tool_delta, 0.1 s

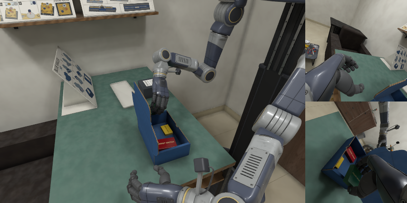R 6 475 632, -38 91 -13, 33 0 -94, 52, tips 15 13 124, 21 80 125, 4 80 126, -13 76 121, -27 76 109. L -30 444 285, -30 43 86, 95 0 33, 48, tips 15 -15 124, 21 -78 126, 4 -78 125, -13 -79 121, -28 -81 109. Base. Camera 1387, -1 57 82, 100 2 0

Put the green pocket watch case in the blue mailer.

R500540510500500500485t501523496i500485498m500492498r500499500l500500500 L500500500500500500501t500500500i500500500m500500500r500500500l501500500 B500500500
